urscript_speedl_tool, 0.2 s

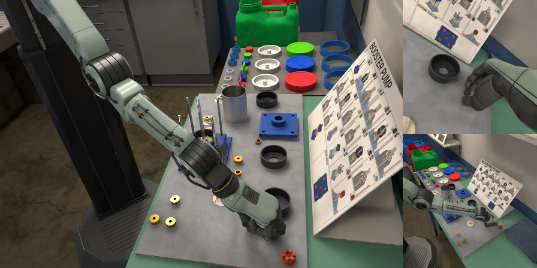R 55 719 516, 0 100 0, 93 0 -36, 25, tips 20 34 149, 31 78 150, 8 78 150, -13 49 80. Base. Camera 1548, -8 61 79, 99 13 0

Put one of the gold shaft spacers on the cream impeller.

speedl(in_tool([-0.001, 0.000, -0.005, 0.00, 0.00, 0.00]), a=5)
rq_move(210)
set_thumb([0.000, 0.019, 0.000])
set_index([0.000, -0.015, 0.000])
set_middle([0.000, -0.015, 0.000])
set_ring([0.000, 0.000, 0.000])
set_base([0.000, 0.000, 0.00])
